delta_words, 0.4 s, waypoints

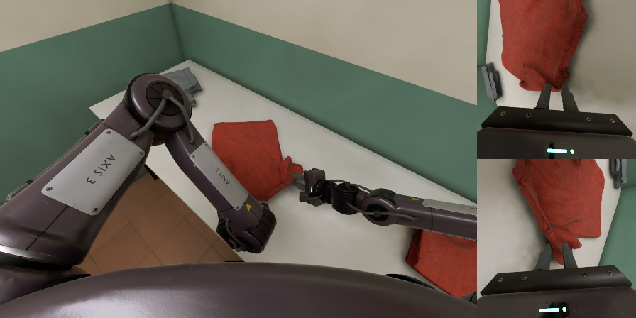R 214 597 329, -35 68 65, -15 -72 68, 22. L -24 597 253, -6 73 68, 16 68 -72, 22. Base. Head 0 54. Camera 635, 0 81 58, 100 0 0

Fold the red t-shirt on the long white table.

R right 15 up 16 near 21 tipnear 2 cw 1 tipright 1 open 8 L left 8 up 17 near 20 tipnear 3 cw 1 tipright 1 open 8 B500500500 E500499
